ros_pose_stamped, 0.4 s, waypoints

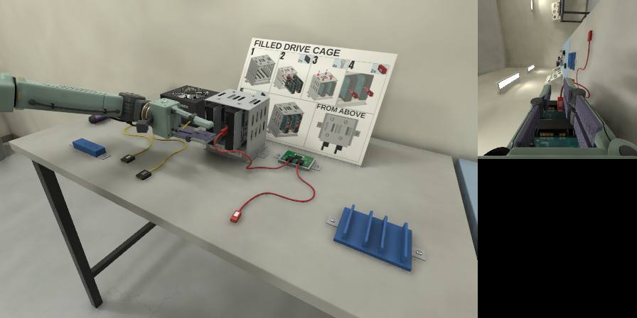R 694 -42 103, -12 -99 -1, -2 2 -100, 22. Base. Camera 202 -330 368, 80 32 -51, 40 -92 4
pose: {position: {x: 0.6940, y: -0.0422, z: 0.1033}, orientation: {x: -0.036, y: -0.711, z: 0.700, w: 0.048}}
gripper: {position: 0.0222}
base: {forward: 0.0000, left: 0.0000, turn_left: 0.000}

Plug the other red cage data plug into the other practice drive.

pose: {position: {x: 0.6542, y: -0.0571, z: 0.1151}, orientation: {x: -0.276, y: -0.710, z: 0.641, w: -0.096}}
